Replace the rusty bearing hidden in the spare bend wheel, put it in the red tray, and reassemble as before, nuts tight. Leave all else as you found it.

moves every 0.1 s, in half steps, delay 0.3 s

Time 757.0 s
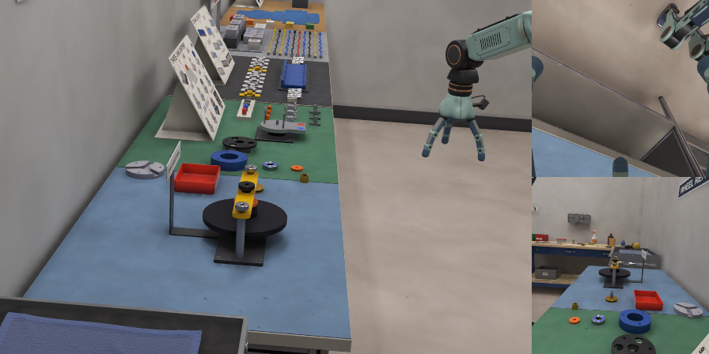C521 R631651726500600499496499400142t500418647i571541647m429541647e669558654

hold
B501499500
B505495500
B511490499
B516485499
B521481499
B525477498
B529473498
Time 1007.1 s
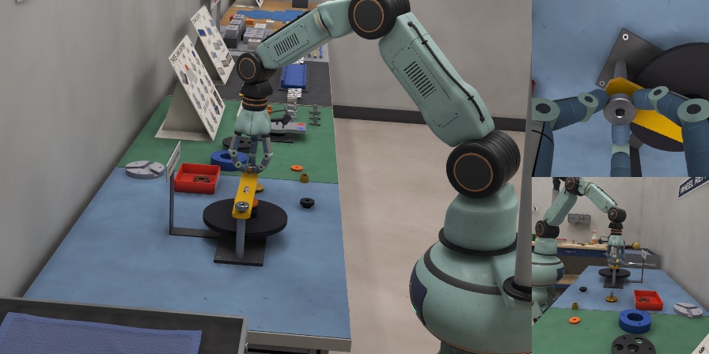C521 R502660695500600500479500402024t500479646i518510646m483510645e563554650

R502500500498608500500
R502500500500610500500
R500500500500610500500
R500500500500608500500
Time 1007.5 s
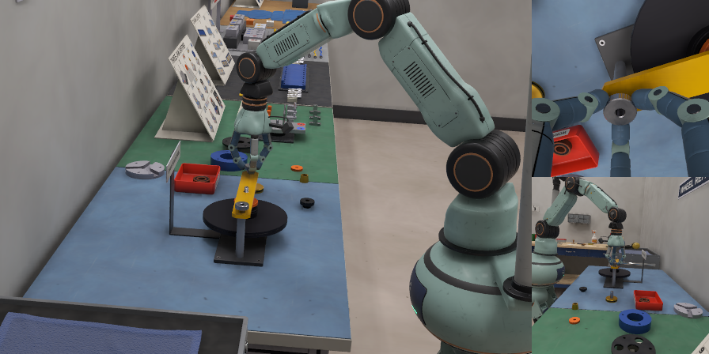C521 R502660696500600500415500447024t500479646i518510646m483510645e563555650

R500500500498610500500
R500500498498608502500
R500500498500608500500
R500500498500608500500
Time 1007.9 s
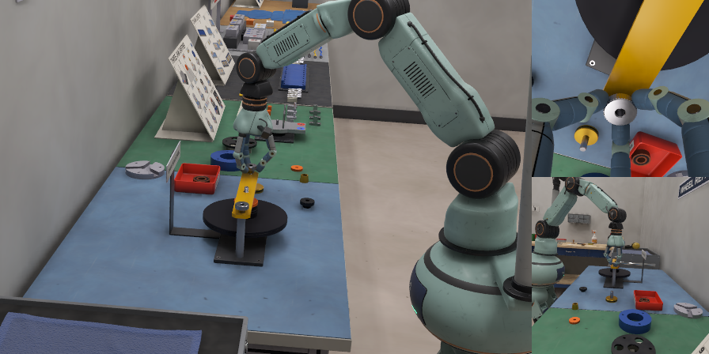C521 R502660696500600500403500525024t500480646i518510646m483510645e563555650

R500500498500610500500
R500500498498608500500
R500500498498608502500
R500500500500608502500i486491493m513491493
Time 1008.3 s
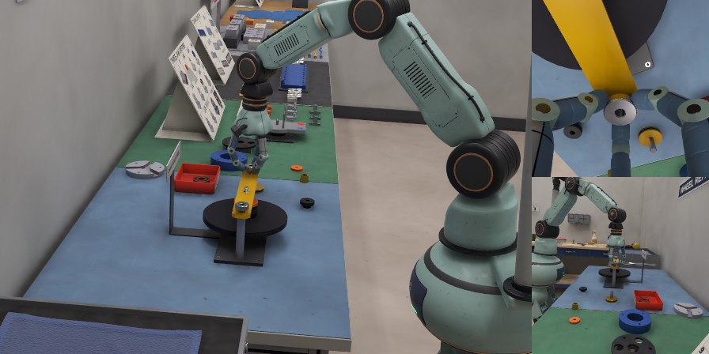C521 R502660696500600500452500588024t500480646i518510646m483510645e563555650

R498500500500608500500
R498500498500610500500
R498500498500610500500
R498500500498608500500
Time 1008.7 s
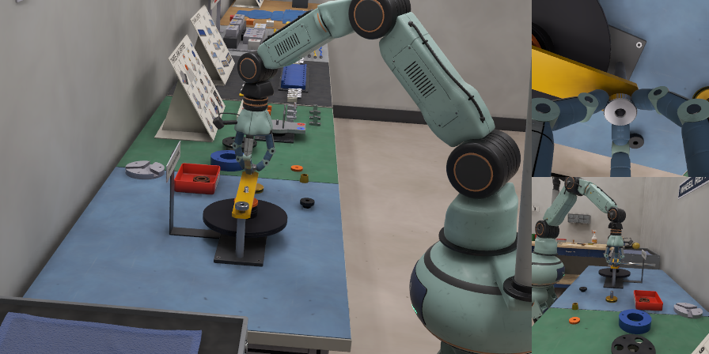C521 R502660696500600500530500595024t500480646i518510646m483510645e563554650

R498500500498608502500
R498500500500608502500
R498500500500610500500
R498500500500600500500t500508497i490493495m510494495
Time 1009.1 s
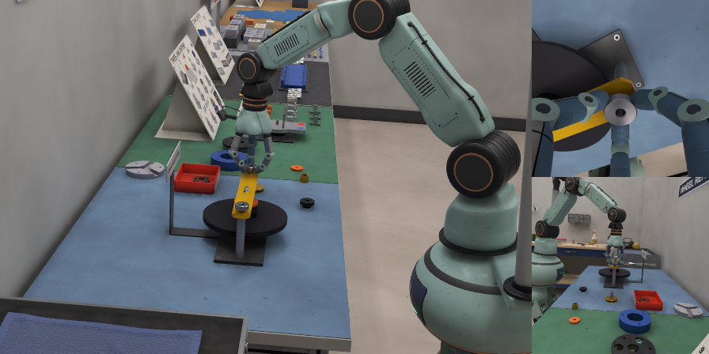C521 R502660695500600499590500543024t500480646i518510646m483510645e563555650

R498498502500548500500t500503499i496498498m504498498
R500496502500488500500t500499500i501500500m499500500
R500496502500438500500t500497500i503501500m497501500
R500498502502404500500t500495500i504502500m497502500
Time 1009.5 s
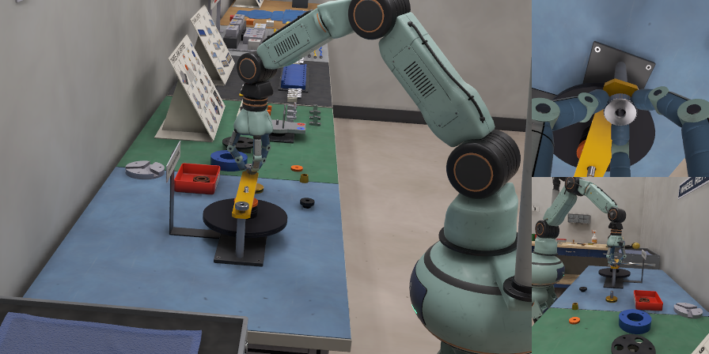C521 R502660695500600500596500472025t500479646i518510646m483510645e563554650

R500500502502392500500i503502500
R500500500500390500500t500498500
R500500500500388500500t500499500i502501500m498502500
R500500500500388500500t500499500
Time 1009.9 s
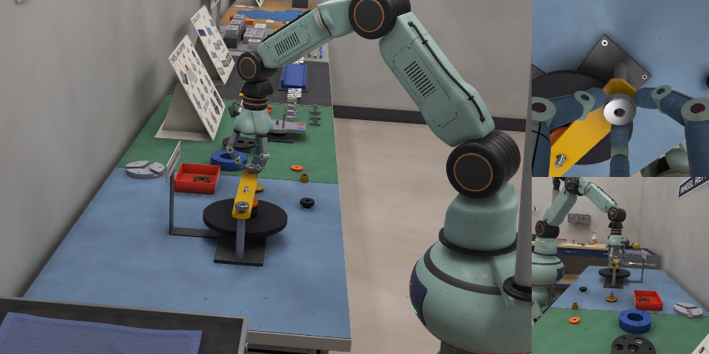C521 R502660696500600500597500523032t500475646i521512646m479511646e563554650

R500500500500390500500i502501501m498502501
R500500500502390500500t500499501
R500500500502390500500
R500500500500388498500t500499500m499500500
